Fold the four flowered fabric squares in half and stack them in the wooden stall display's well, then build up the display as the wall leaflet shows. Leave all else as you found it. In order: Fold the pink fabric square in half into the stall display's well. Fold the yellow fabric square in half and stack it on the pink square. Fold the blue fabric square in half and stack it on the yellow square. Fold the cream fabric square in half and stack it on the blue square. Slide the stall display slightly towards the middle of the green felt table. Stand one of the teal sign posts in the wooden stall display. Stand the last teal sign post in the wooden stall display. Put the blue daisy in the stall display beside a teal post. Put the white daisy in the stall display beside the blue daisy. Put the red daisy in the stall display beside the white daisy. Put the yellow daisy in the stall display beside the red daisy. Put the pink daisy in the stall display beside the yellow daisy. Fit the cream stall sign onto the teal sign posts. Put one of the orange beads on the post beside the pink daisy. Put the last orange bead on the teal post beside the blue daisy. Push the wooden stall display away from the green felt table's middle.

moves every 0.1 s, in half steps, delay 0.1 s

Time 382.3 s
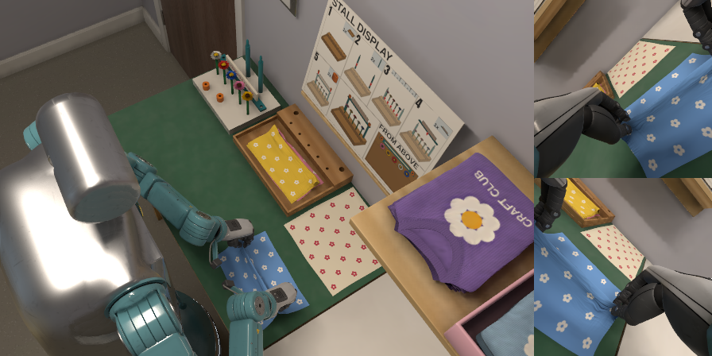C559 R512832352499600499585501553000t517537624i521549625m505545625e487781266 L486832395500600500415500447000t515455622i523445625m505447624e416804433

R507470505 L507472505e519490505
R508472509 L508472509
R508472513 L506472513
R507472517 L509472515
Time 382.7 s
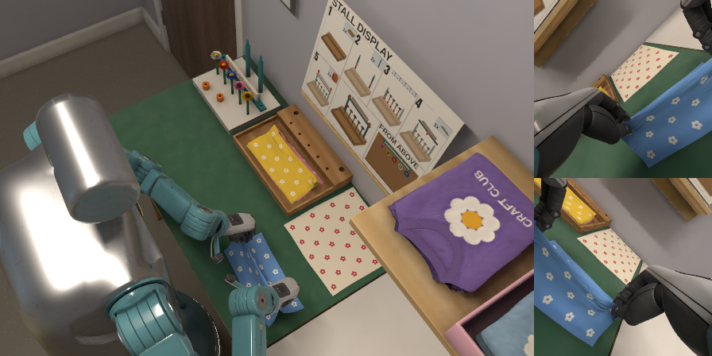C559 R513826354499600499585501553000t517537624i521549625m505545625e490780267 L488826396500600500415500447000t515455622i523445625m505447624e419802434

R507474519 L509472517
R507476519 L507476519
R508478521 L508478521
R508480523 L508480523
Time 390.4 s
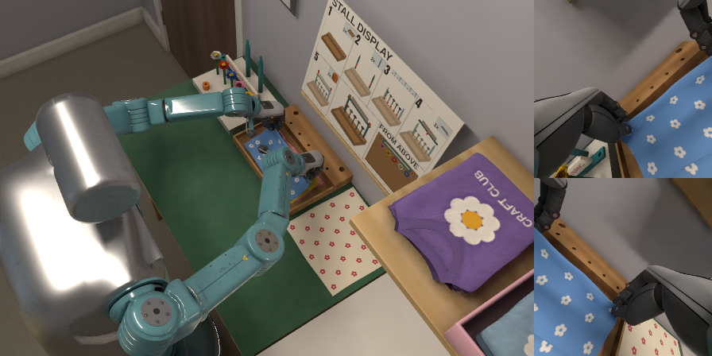C559 R536829448508600505585491551000t517537624i521549625m505545625e498767363 L510829490507600505415509449000t515455622i523445625m505447624e413785468

R493490497 L493490497
R493486495498500502500e513490492 L493486495498500500500
R491484494e517486491 L489484494
R486480492498500502500e518486489 L486480492498500502500
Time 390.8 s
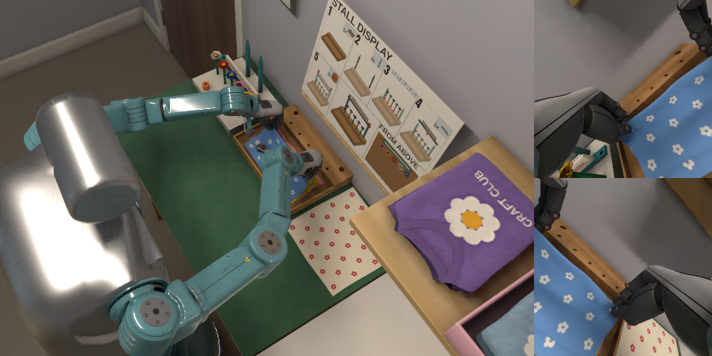C559 R534827447507600504585492551000t517537624i521549625m505545625e500766361 L509827489507600504415508449000t515455622i523445625m505447624e412785468

R482480491498500502500e518490487 L484480491496500503500
R484480489498500502500 L484478491496500503500
R482480489497500505500 L482480489
R482480489 L482480489499500504500
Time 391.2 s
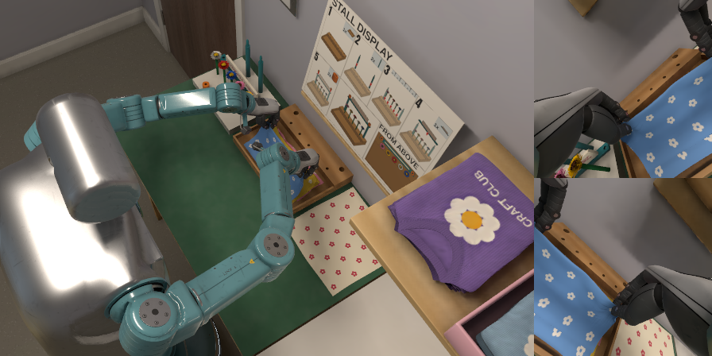C559 R531823445506600503585493551000t517537624i521549625m505545625e504764359 L505822487505600503415506448000t515455622i523445625m505447624e410785470

R480480489499498504500 L479482487
R479482487499500504500 L479482487497500505500
R479482487497500505500 L479484487
R478484488 L479484487498500502500
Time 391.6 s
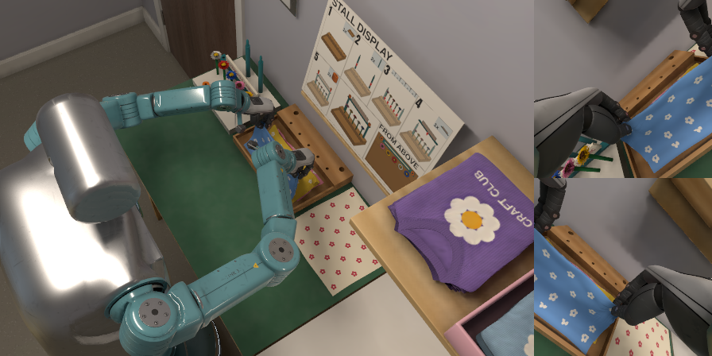C559 R526819443503600502585497552000t517537624i521549625m505545625e506763356 L501819484503600501414503448000t515455622i523445625m505447624e407784471

R477486486498500502500 L478486488498500502500
R477490486498500502500 L475488486499500504500
R477494486498500502500 L477494486
R479496487498500502500 L479498487498500502500
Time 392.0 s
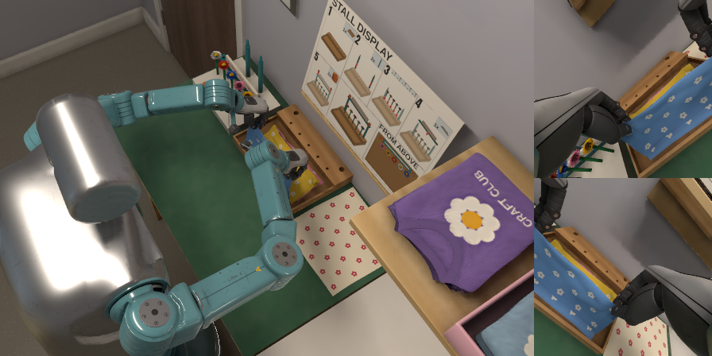C559 R522816440501600501585499552000t517537624i521549625m505545625e508763353 L496816482501600501414501448000t515455622i523445625m505447624e404784473

R482498489 L482498489
R484500491 L484500491
R486502492 L486502492
R489502494 L489500494
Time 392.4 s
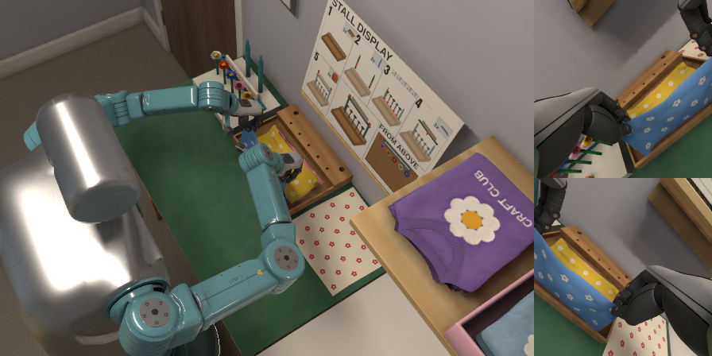C559 R518816438500600500585499552000t517537624i521549625m505545625e509764352 L492816479500600500414500448000t515455622i523445625m505447624e401785473

R491502495 L491500495
R493502495 L495502495
hold
hold
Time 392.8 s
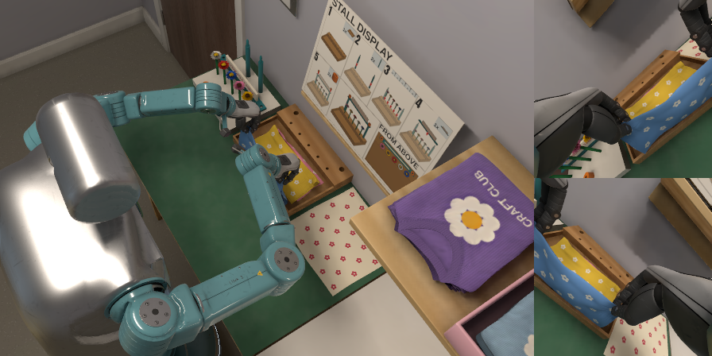C559 R516816436500600500585500552000t517537624i521549625m505545625e509765351 L491816478500600500414500448000t515455622i523445625m505447624e399785473

L500500500
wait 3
R502500502 L503500504
R505500503 L505500505
R509500506 L507500505500498500500
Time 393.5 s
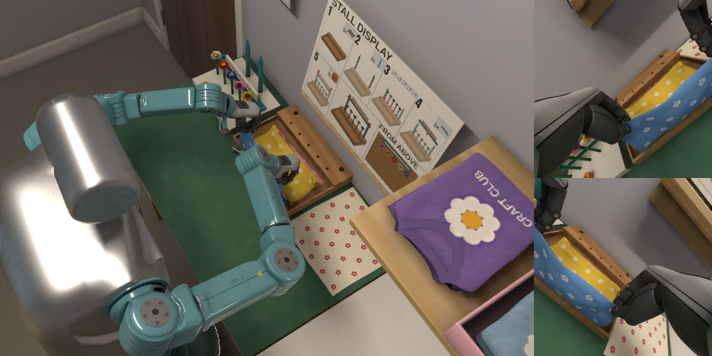C559 R516816437500600500585500552000t517537624i521549625m505545625e509765351 L491816479500600500414500448000t515455622i523445625m505447624e399785473

R511500506 L509502506
R511504506 L512506508
R512510508e497494507 L514510508
R514516510 L516514507
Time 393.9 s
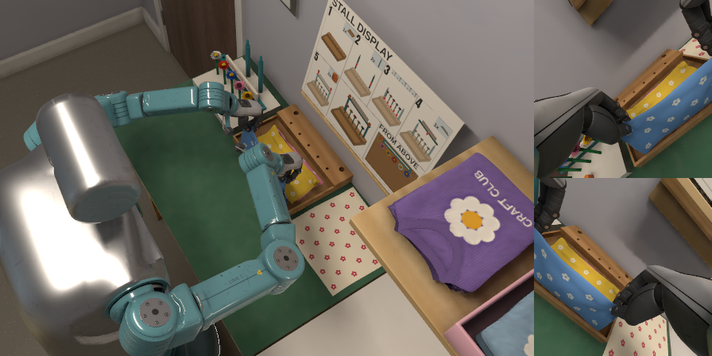C559 R519816438500600500585500552000t517537624i521549625m505545625e508765352 L493816480500600500415500448000t515455622i523445625m505447624e401785473

R516518509 L516518509
R516520509 L516520511502500498500
R516520509502500498500 L516520509
R516520509 L516520509502500498500
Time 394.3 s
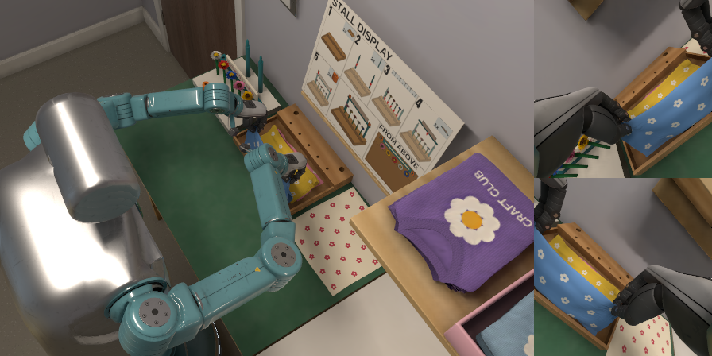C559 R522820440500600500585500552000t517537624i521549625m505545625e507764354 L496820482501600500415501448000t515455622i523445625m505447624e403785471

R516518509502500498500 L516518509502500498500
R518518509501500496500 L516518511502500498500
R516518509 L516518509502500498500
R516520511504500497500 L516518509501500496500
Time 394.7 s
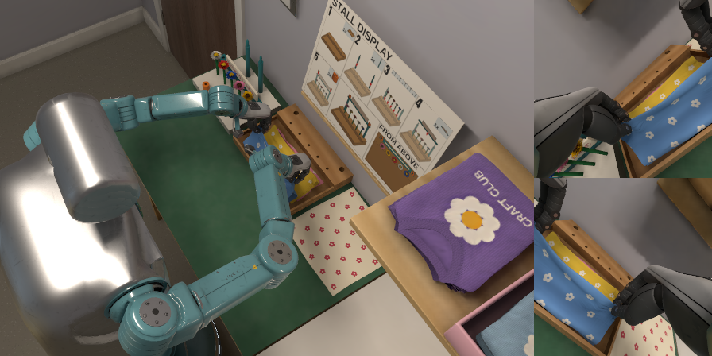C559 R525824442502600501585498552000t517537624i521549625m505545625e505766355 L500824484502600501415502448000t515455622i523445625m505447624e405786470

R516520511 L516520509
R516518509502500498500 L516520509502500498500
R516516509501500496500 L516518509504500497500
R516518509 L516516509
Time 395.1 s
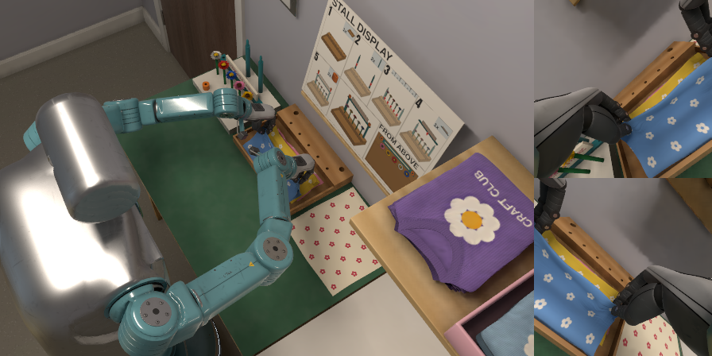C559 R529828444504600502585496552000t517537624i521549625m505545625e502767358 L503828486504600502415504448000t515455622i523445625m505447624e408787469

R516518507502500498500 L514516510502500498500
R514514508 L514516508
R512512508502500498500 L512514508502500498500
R510512508 L511510506
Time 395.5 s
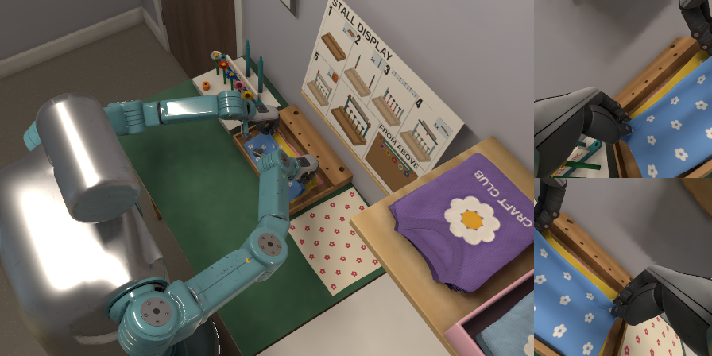C559 R532831446505600503585494552000t517537624i521549625m505545625e500768360 L506832488505600503415506448000t515455622i523445625m505447624e410787467

R509512505502500498500 L509510506502500498500
R507508505 L507508505
R505506503 L507508503
R505506503 L505504503500500498500
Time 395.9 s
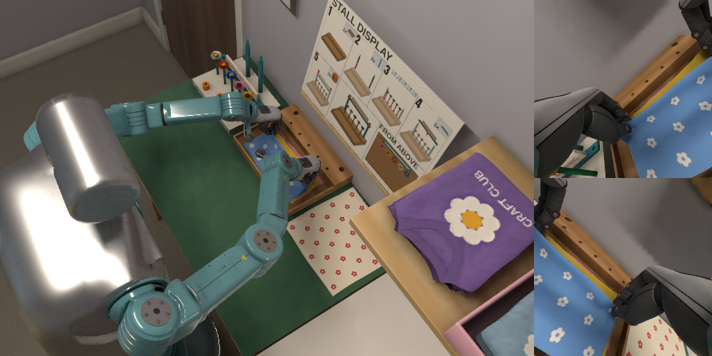C559 R534834447507600504585493552000t517537624i521549625m505545625e497768363 L508834489506600504415507448000t515455622i523445625m505447624e412787466

L502504502
R502502502 L500502502
hold
hold
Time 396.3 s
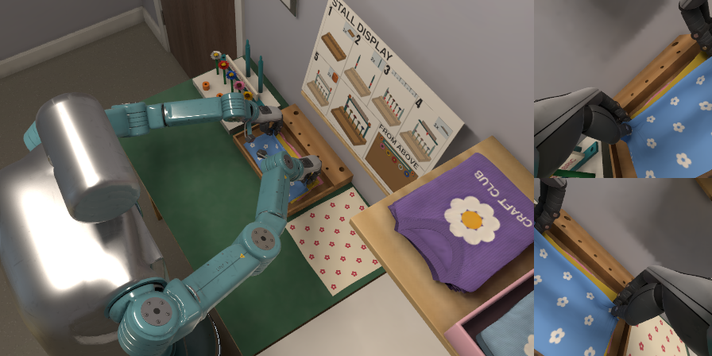C559 R535835448507600504585492552000t517537624i521549625m505545625e496768364 L509835490507600504415508448000t515455622i523445625m505447624e412787466

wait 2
R500502502 L502502502
R502504502 L504506501
R504508501 L505508503
R506510501 L507508503500500502500
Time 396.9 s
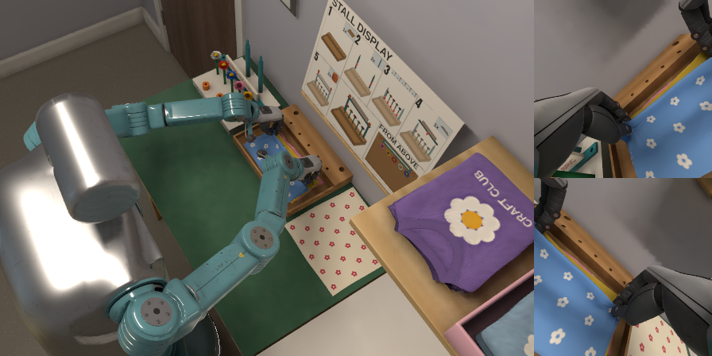C559 R535835448507600504585492552000t517537624i521549625m505545625e495768364 L509835490507600504415508448000t515455622i523445625m505447624e413787466

R507508503 L507508503
R507508503 L507508503
R505506503 L503508504
R502504502 L502504502
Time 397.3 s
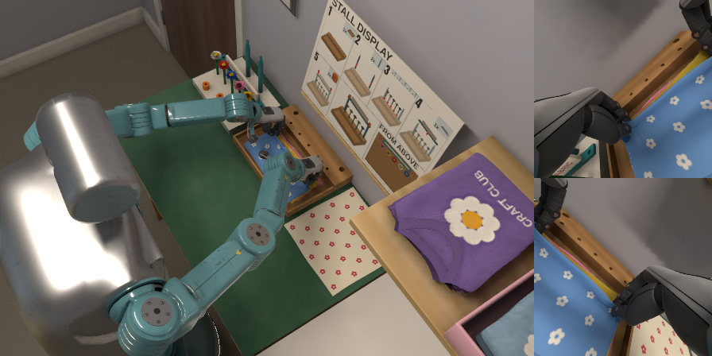C559 R536837448507600504585492552000t517537624i521549625m505545625e493768366 L511837491506600504415507448000t515455622i523445625m505447624e415787465

L502502500
hold
hold
hold
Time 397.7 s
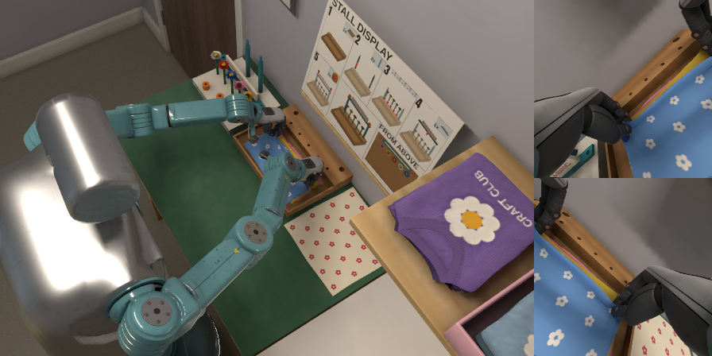C559 R536837449507600504585492552000t517537624i521549625m505545625e492768367 L511838491506600504415507448000t515455622i523445625m505447624e415787465

R502500502t502531485i497481490m500492494 L500500502t504476487i497520490m500507496
Rt500515494i499495496m500504498 Lt502491495i498508496m500499499
R503500504500500502500t499497499i500514501m499515500 L502498502t501510501i499494499m500490501
R504500501t498490501i499516501m498519502 Lt501517502i499490500m500487501
R504498501t498487501i499516500m499518501 L502496502t501520503i499488501m500488502
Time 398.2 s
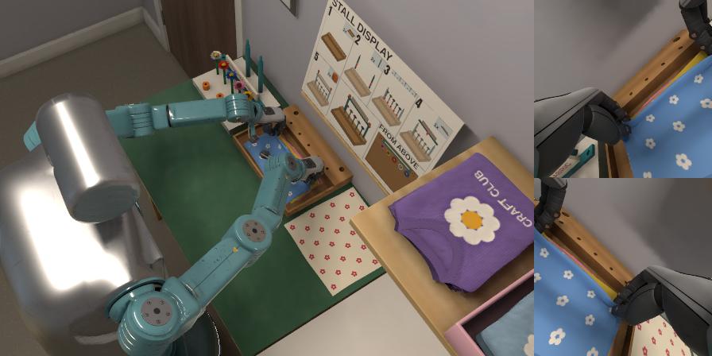C559 R537837449506600504585493552000t517539623i522553625m505551624e491767368 L511837491506600504415507448000t514456622i522444625m504444624e416786465

R502496502t499491502i500508500m500510501 L502496502t500512502i500492501m500494501
Ri500502500m500503500 L502496502t500504500i500498500
R502498502 L502498502
R502498502m500499500 L502498502t500499500i500501500
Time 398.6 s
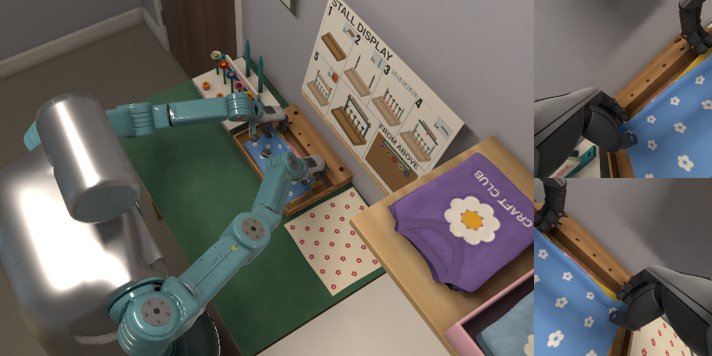C559 R537837449506600504585493552026t515527625i521567625m504567625e491767369 L512837491506600504415507448026t515474624i521433625m504433625e416786465

R500496502 L502498500
R500498500
hold
L500500500
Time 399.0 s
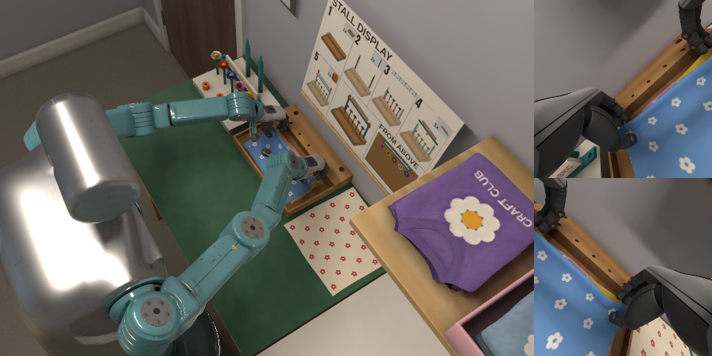C559 R538836450506600504585493552025t515527625i521566626m504567625e490766369 L512836492506600504415507448024t515473624i521434625m504433625e417786465

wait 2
R500494500t500496500i500505500m500505500 L500494500498500500500t500506500i500494500m500495500
R500486498t500492500i500508500m500508500 L500486500t500509500i500492500m500492500
R502476498 L500476500e497488515
R501470496t500495499 L500470498500502502500i500496500e497488515
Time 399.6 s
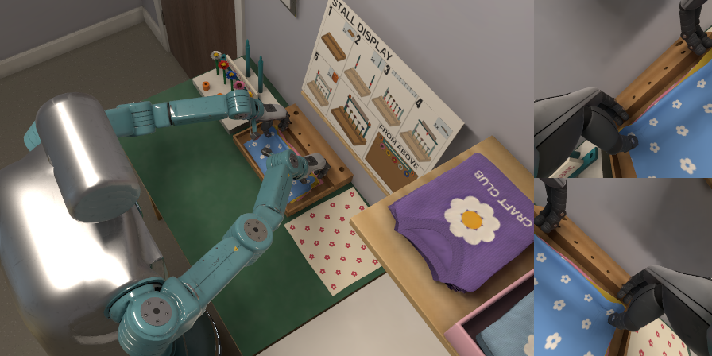C559 R538835449506600504585493552032t515523625i521570626m504571625e492766368 L512835491506600503415507448033t515477625i521429625m504429625e417785465

R500462488498502502500 L499462492498502502500
R498458478 L498458480
R501464471498500502500e546488459 L499464472498500502500
R502474467498498502500 L503476469499500504500
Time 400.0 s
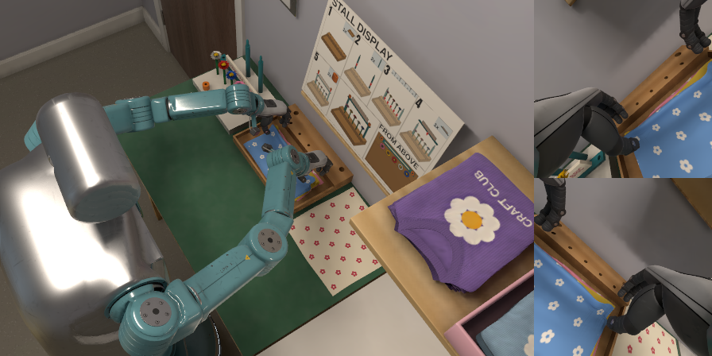C559 R537826446505600503586494551041t515519624i521574626m504574625e500765362 L512826489505600502414506449041t515481624i521425625m504425625e416784468

R506484466496500503500 L507484468
R507490468 L509486468498500502500
R507492472498500502500 L507490472
R508494474 L506494477
